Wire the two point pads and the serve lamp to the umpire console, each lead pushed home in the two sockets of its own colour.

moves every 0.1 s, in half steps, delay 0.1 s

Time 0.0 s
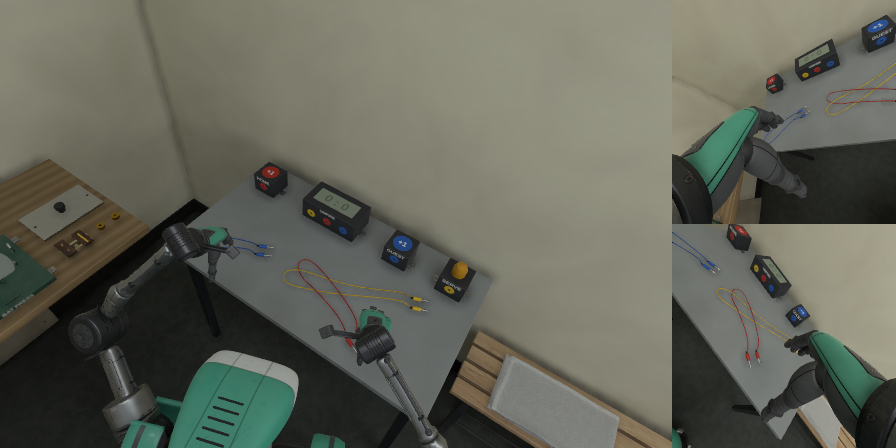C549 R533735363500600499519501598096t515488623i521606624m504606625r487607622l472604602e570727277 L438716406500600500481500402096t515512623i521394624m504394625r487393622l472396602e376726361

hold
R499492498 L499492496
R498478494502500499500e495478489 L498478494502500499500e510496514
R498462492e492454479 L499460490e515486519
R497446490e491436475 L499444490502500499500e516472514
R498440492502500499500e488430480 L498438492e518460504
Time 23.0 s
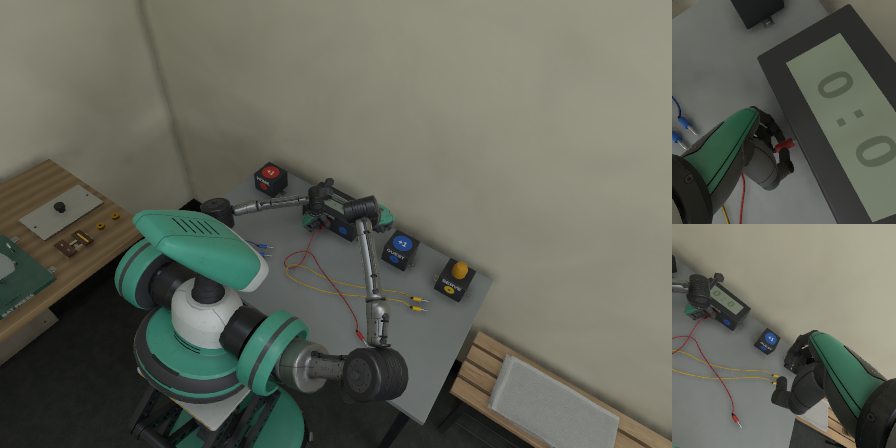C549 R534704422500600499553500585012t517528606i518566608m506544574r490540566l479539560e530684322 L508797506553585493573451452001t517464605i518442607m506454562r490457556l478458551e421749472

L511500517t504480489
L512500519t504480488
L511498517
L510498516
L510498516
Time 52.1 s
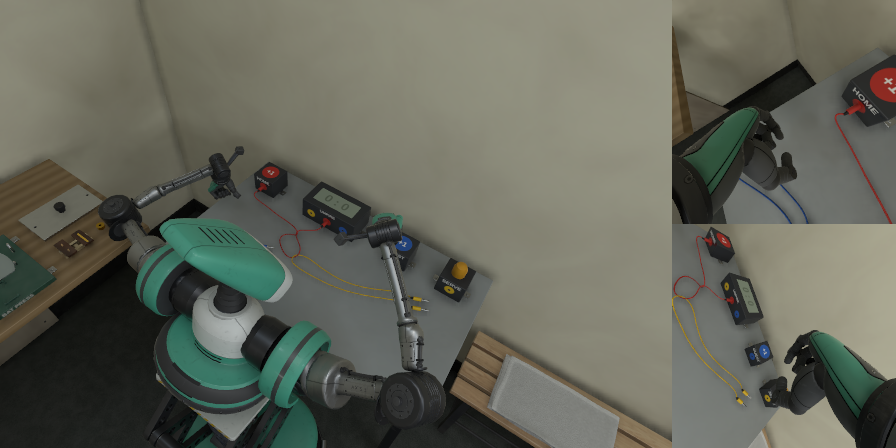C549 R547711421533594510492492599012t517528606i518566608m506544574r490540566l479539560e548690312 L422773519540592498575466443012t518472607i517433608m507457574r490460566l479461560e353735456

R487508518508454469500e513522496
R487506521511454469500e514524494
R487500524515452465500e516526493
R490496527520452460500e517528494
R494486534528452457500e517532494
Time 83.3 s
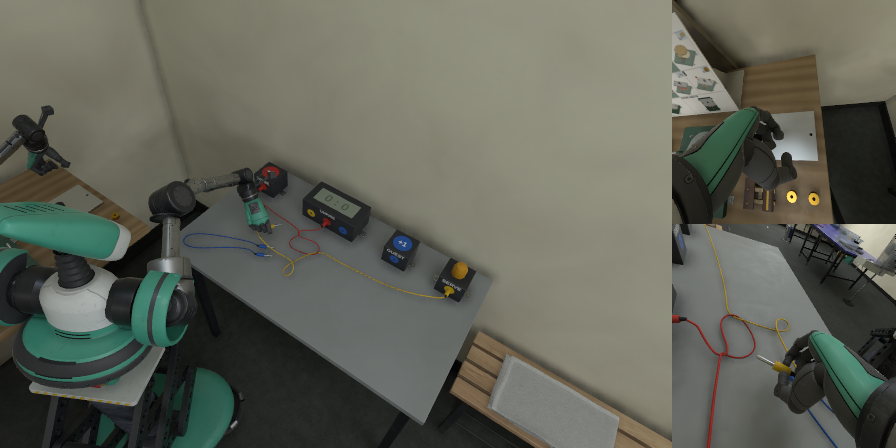C549 R458789493524597508531500405000t518536605i519558607m507545563r490543556l478542551e400707447 L285740510537591517593466484012t518472607i517433608m507457574r490460566l479461560e246724436

hold
R511500503504492501500
R525500507508482504500t503520488i505479483
R543498509513470506500
R558498511518462509500
R571502511521456514500
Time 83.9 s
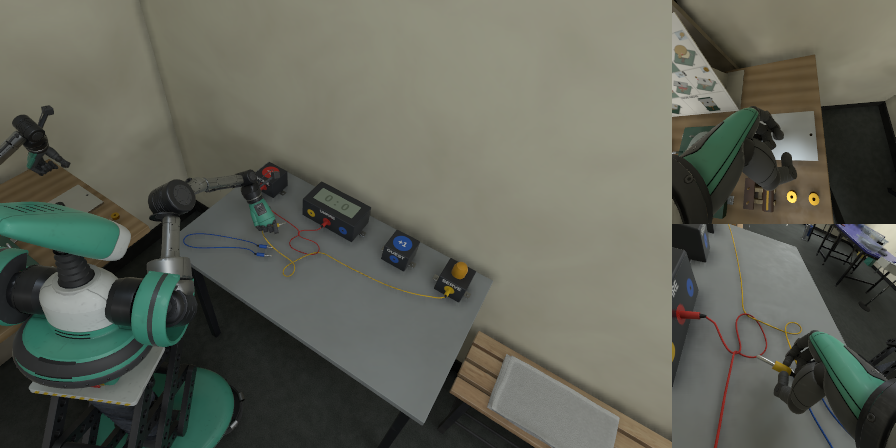C549 R466789496518596520548509413000t518536605i518558607m507545563r490543556l478542551e402703445 L285740510537591517593466484012t518472607i517433608m507457574r490460566l479461560e246724436

R576510509522450516500
R570528509521448519500
R556544511518448517500
R544540519515458514500
R533526525510470511500
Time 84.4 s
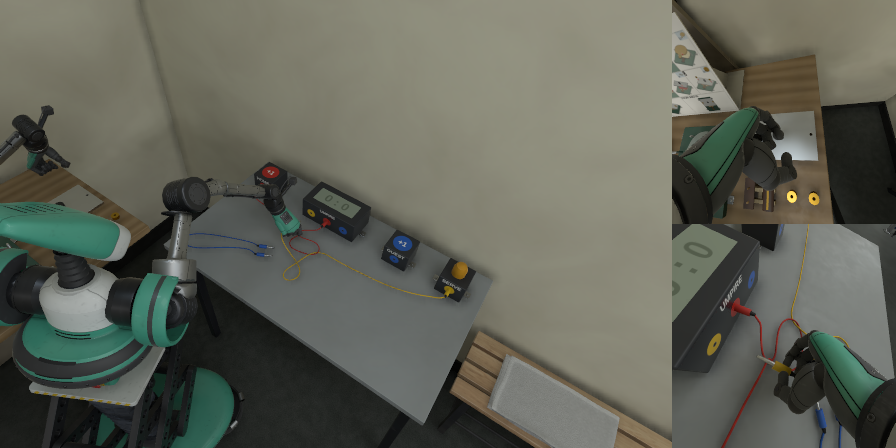C549 R480796499491592537576531442000t518536605i518558607m507545563r490543556l478542551e415698444 L285740510537591517593466484012t518472607i517433608m507457574r490460566l479461560e246724436

R523510524
R512504517
R505500509
R503498503502500499500
hold
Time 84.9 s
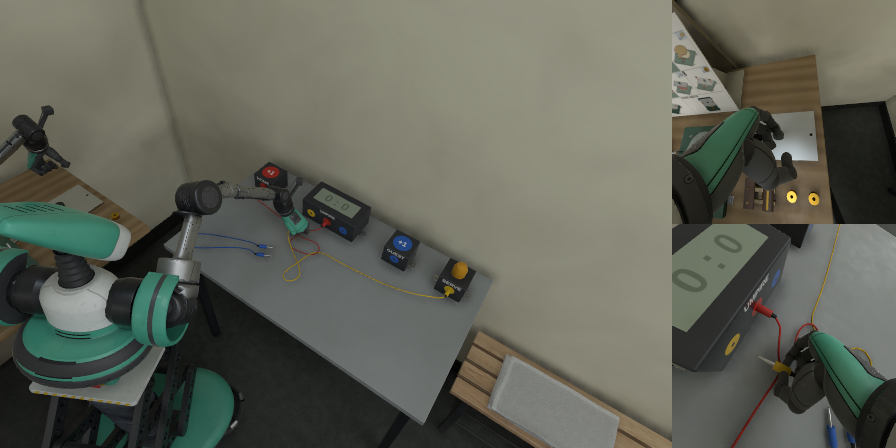C549 R483798503486591538578534448000t518536605i518558607m507545563r490543556l478542551e420700445 L285740510537591517593466484012t518472607i517433608m507457574r490460566l479461560e246724436

hold
hold
R501498502
R504498505500498500500
R507498508
R507500508498498501500
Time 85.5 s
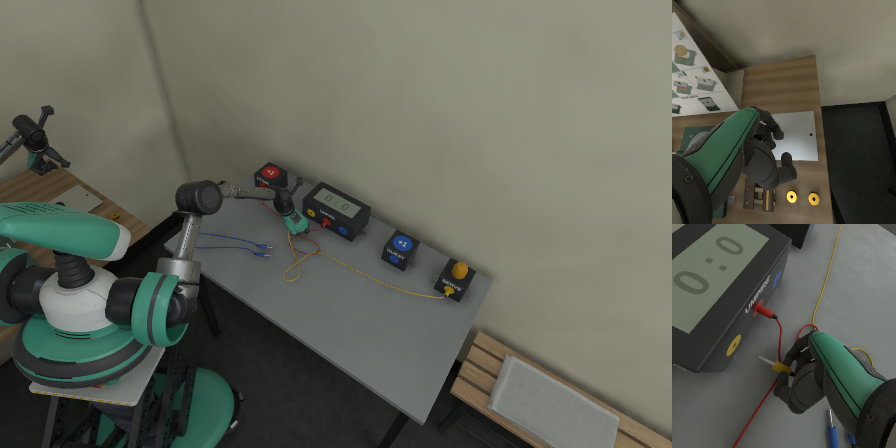C549 R484797504486591539579534449000t518536605i518558607m507545563r490543556l478542551e421701445 L285740510537591517593466484012t518472607i517433608m507457574r490460566l479461560e246724436

R507500510
R507498510
R507498510500498500500
R507498508
R506500506i505479482
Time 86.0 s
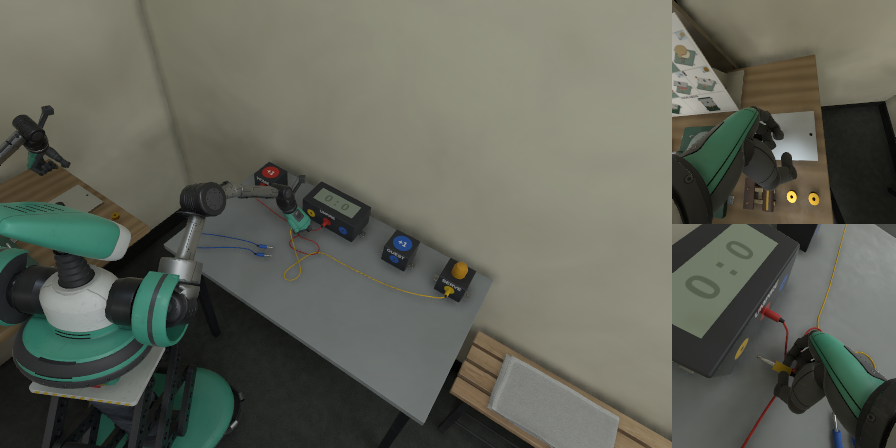C549 R486797507485591537579534449000t518536605i518558607m507545563r490543556l478542551e423703445 L285740510537591517593466484012t518472607i517433608m507457574r490460566l479461560e246724436

R507500508
R505498509
R506498511500498500500e499512504
R507498508e496516508
R505500509e496516508
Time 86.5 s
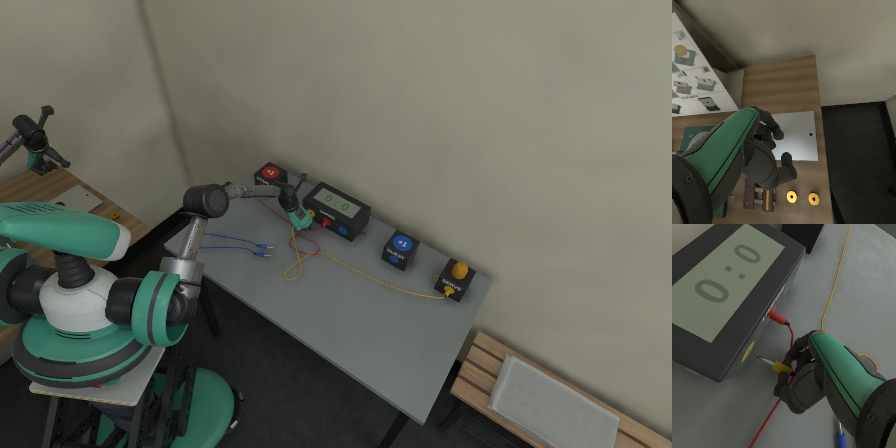C549 R487797509484591537580534450000t518536605i519558607m507545563r490543556l478542551e424706446 L285740510537591517593466484012t518472607i517433608m507457574r490460566l479461560e246724436

R505500509e501512504
R506498511e501514504 Le500498500
R507500508e502516506
R507498510
R507500508
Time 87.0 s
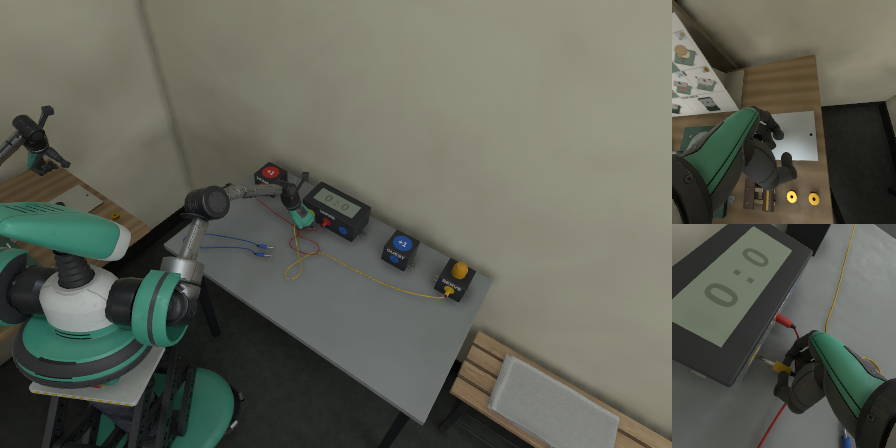C549 R489797511484592537580534450000t518536605i519558607m507545563r490543556l478542551e424710448 L285740510537591517593466484012t518472607i517433608m507457574r490460566l479461560e246725437

R507498508
R505498509e503512503
R505498509e496518506
R506498511
R506498511
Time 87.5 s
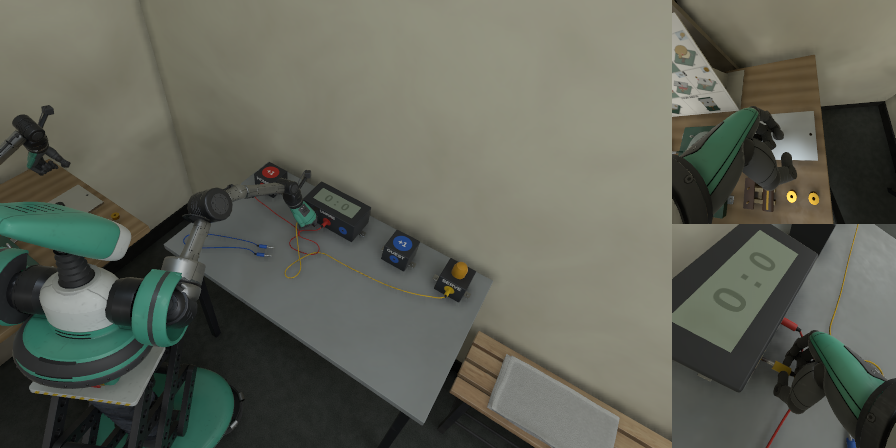C549 R490798513484592537579534450000t518536605i519558607m507545563r490543556l478542551e425713449 L285740510537591517593466484012t518472607i517433608m507457574r490460566l479461560e246724436

R507498510
R508498512
R508498512
R507498510
R508496512e505516503
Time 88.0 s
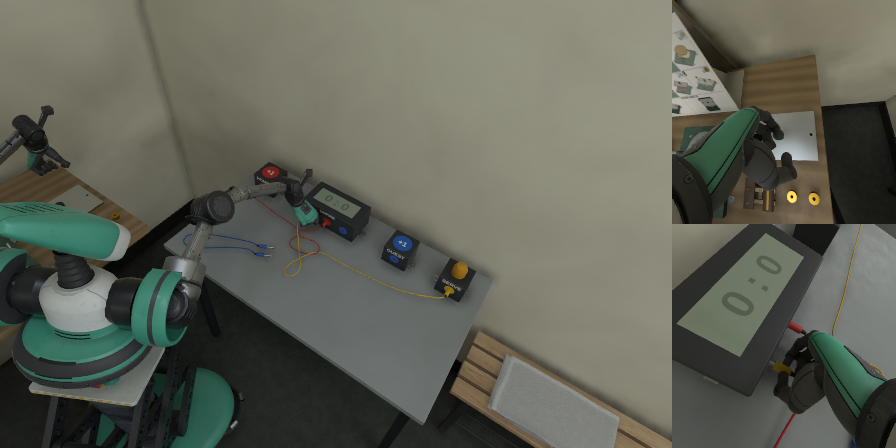C549 R492798515484592537579534450000t518536605i519558607m507545563r490543556l478542551e427716449 L285740510537591517593466484012t518472607i517433608m507457574r490460566l479461560e245724436

R509496514e506520504
R510496518e507520502
R511496515
R511496515
R509496514
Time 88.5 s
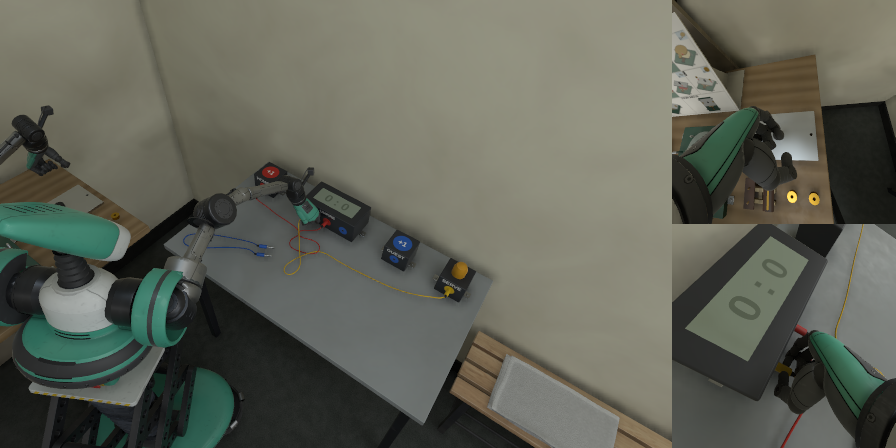C549 R493798517484592537579534450000t518536605i519558607m507545563r490543556l478542551e428720449 L285740510537591517593466484012t518472607i517433608m507457574r490460566l479461560e246724436

R511496515
R512496519
R503502501500500500500t504521486i505479485
R500504500
hold
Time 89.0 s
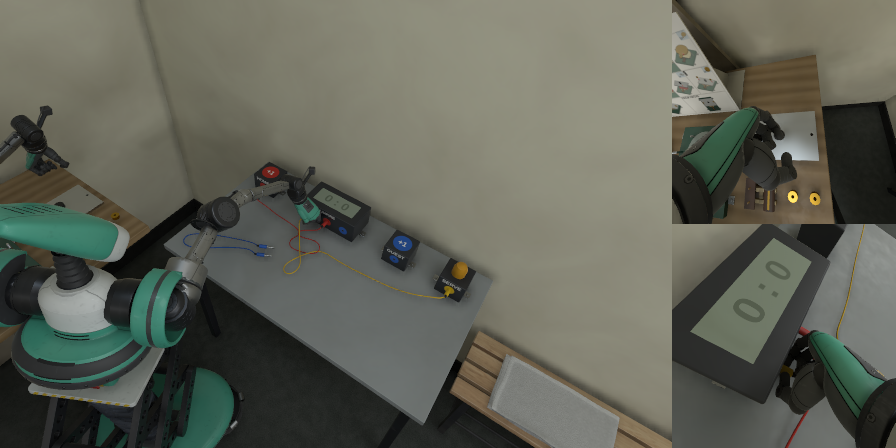C549 R493798518485592537579534449000t517536605i518558607m507545563r490543556l478542551e429720449 L285740509537591517593466484012t518472607i517433608m507457574r490460566l479461560e245724436

hold
hold
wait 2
R499502498
R498502494
hold
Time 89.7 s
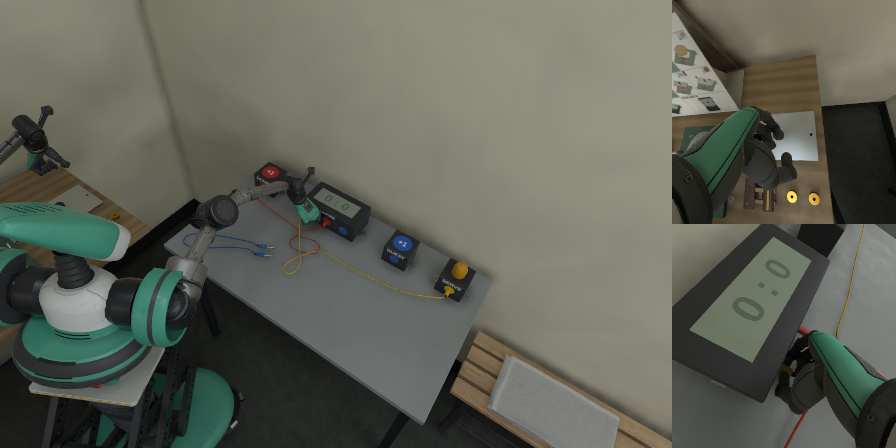C549 R493798518485592537579534449000t517536605i518558607m507545563r490543556l478542551e428720449 L285740510537591517593466484012t518472607i517433608m507457574r490460566l479461560e246724436

hold
hold
R499500498t501511494i502488494
Rt499500500i500499500
Rt500499500i500501500
R498498494t500499500i500502500
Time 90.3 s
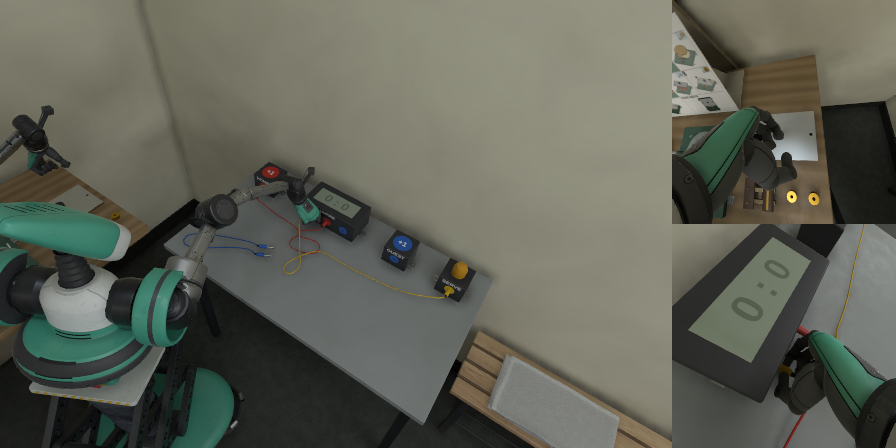C549 R493798518484592537579534449002t517535605i518559608m507545563r490543556l478542551e428720449 L285740510537591517593466484012t518472607i517433608m507457574r490460566l479461560e246724436

R499492490t500498499i500502499
R499482484t500497500
R500468473t500493501i499506500m500499504r500498503l500499503
R499456458t500495501m500499507r500497504
R499448439m500498507r500499505l501498506e478418478 Le500498500
